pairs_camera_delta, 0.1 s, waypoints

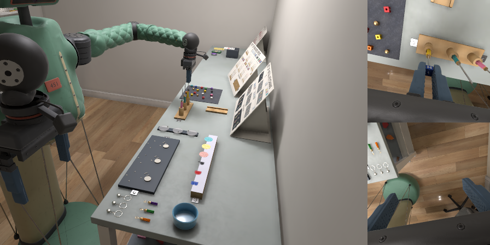R -259 96 495, -5 87 49, -23 46 -86, 110. L 27 -235 1472, -4 88 48, -24 46 -86, 12. Base. Camera 1526, 4 -87 -48

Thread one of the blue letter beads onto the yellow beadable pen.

R: position x=+0 y=+0 z=+0 rotation rx=+0.0 ry=+0.0 rz=+0.0 | L: position x=+0 y=+13 z=+8 rotation rx=+0.4 ry=+0.4 rz=+0.3 grip=-3 | base forward=+0 left=+0 turn_left=+0.0
